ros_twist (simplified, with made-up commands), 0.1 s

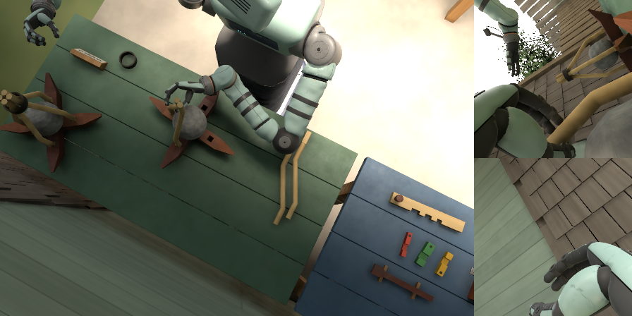R 510 -453 401, 31 94 11, 81 -32 48, 27, tips 13 20 105, 18 59 105, 3 59 105. L 480 -124 175, 99 -9 -6, 6 92 -38, 24, tips 12 -21 105, 18 -58 106, 3 -57 105. Base. Camera 715 244 1370, -15 -8 -99, -46 89 -1

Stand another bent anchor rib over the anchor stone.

right_twist: {linear: {x: 0.000, y: 0.000, z: 0.000}, angular: {x: 0.00, y: 0.00, z: 0.00}}
right_gripper: {position: 0.027}
right_thumb: {thumb_x: 0.000, thumb_y: 0.000, thumb_z: 0.000}
right_index: {index_x: 0.000, index_y: 0.000, index_z: 0.000}
right_middle: {middle_x: 0.000, middle_y: 0.000, middle_z: 0.000}
left_twist: {linear: {x: 0.000, y: 0.000, z: 0.000}, angular: {x: 0.00, y: 0.00, z: 0.00}}
left_gripper: {position: 0.026}
left_thumb: {thumb_x: 0.000, thumb_y: 0.000, thumb_z: 0.000}
left_index: {index_x: 0.000, index_y: 0.000, index_z: 0.000}
left_middle: {middle_x: 0.000, middle_y: 0.000, middle_z: 0.000}
cmd_vel: {linear: {x: 0.000, y: 0.000}, angular: {z: 0.00}}
